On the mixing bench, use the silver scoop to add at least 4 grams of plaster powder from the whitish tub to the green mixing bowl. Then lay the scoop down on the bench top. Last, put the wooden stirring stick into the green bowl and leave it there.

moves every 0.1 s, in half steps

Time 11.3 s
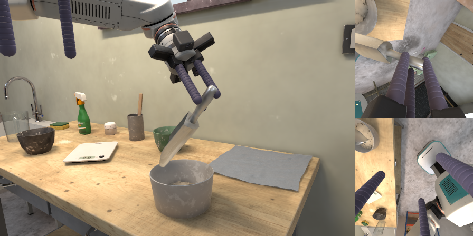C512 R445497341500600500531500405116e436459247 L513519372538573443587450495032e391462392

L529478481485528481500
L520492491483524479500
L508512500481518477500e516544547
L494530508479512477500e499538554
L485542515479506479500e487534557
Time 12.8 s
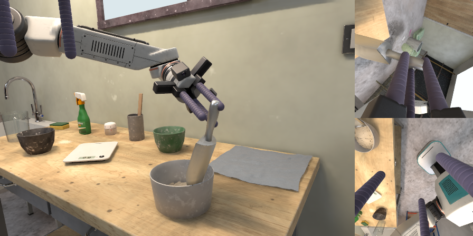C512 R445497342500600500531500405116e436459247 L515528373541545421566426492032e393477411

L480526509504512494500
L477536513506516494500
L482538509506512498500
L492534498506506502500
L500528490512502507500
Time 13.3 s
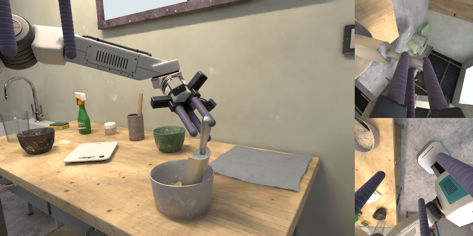C512 R445497342500600500531500405116e436459247 L511537376534547419563424482032e394481414

L505520486519500513500
L509516484523500519500
L509522486525500521500
L507526488527500521500
L506528490525500521500
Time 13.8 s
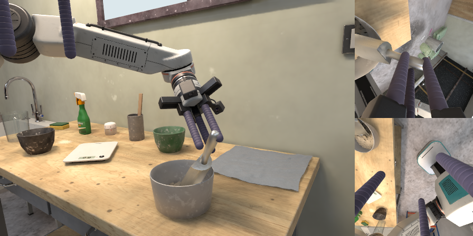C512 R445497341500600500531500405116e436459247 L513544373524568431574441468032e403478402

L504528492525500519500
L502530494523500519500
L498530496521500517500
L496530498517500513500
L496528500515500511500
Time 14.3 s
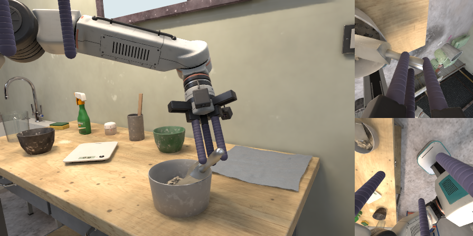C512 R445496341500600500531500405116e436459247 L514552372511584446582462458032e411479390

L496528500512500509500
L496528502510500508500
R500500500 L492532506510500508500
L490530510508500508500
L490520508506500506500
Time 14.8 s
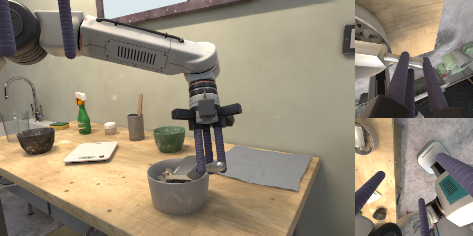C512 R445497341500600500531500405116e436459247 L513558373503589456585474455032e415482386

L490508506506500504500
L490500504508500506500
L492498500510500508500
L498496496510500510500
L500486496510502510500
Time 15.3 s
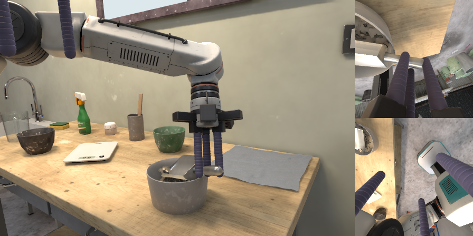C512 R445497341500600500531500405116e436459247 L512559374498593462587483453031e417483382

L500476498510502508500
L500462496510500508500
L500452494508500506500
L504440490504500504500
L505436486
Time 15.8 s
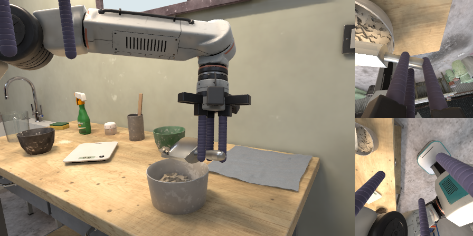C512 R445497341500600500531500405116e436459247 L513549373492595469587492452031e420485378

L505450488
L502468492
L498484496
hold
hold
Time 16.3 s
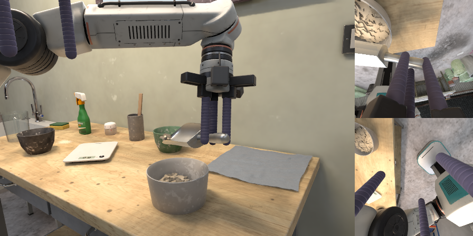C512 R445497342500600500531500405116e436459247 L514541372491595469587492452031e422487377

hold
hold
hold
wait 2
L496496496498500498500
L498492496492500496500
